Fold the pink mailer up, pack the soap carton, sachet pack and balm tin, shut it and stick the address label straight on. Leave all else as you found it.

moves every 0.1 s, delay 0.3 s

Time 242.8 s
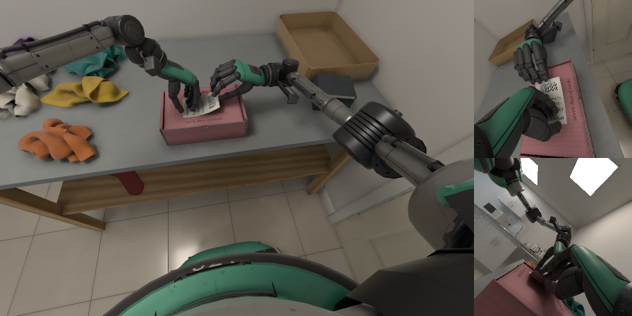C560 R490597357418554479451416477017t514531625i521563626m504563626r487563622l473565609e563570301 L467603350491598483416483448015t515468624i521438625m504439625r488437622l473436609e406542277

R500500501 Li500501500m499483505
R506499502t501503499i500498499m500499499r500497500l500497500
R518498504499501499500t501507498i500496499m500498499
R526499505498504498500t501502500i500499500m500499500
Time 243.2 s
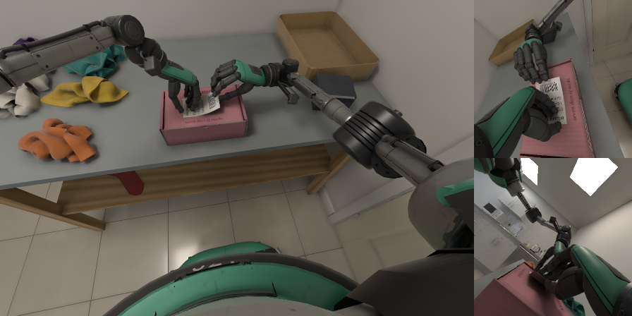C560 R490597357418554479451416477017t514531625i521563626m504563626r487563622l473565609e563570301 L467603350491598483416483448015t515468624i521438625m504439625r488437622l473436609e406542277

R529503505496508497500t501504499i500498500m500499500
R525507504495509496500t501506498i499497499m500498499 Lm500483506
R520509504495508497500t501508498i499495499
R512511503497505498500t499497501i500501500m500501500
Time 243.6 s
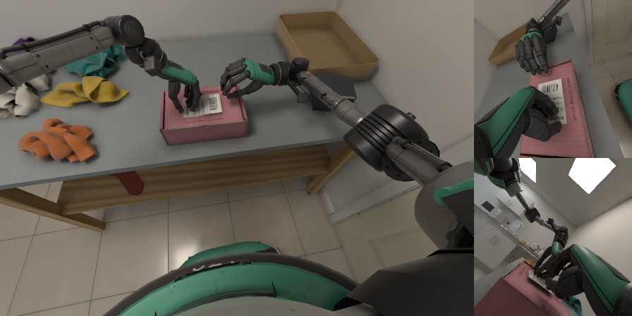C560 R500597359419556482447417482011t515535624i521560625m504561625r487560622l473563609e572571299 L467603350491598483416483448015t515468624i521438625m504438625r488437622l473436609e406542277

R505513502t499498501i500501500m500500501
R501512501t499494502i500503501 L504507497m499483506
Rt500499500i500500501m500501500 L511506493
Rt500501500i500497500m500500499 L519505492
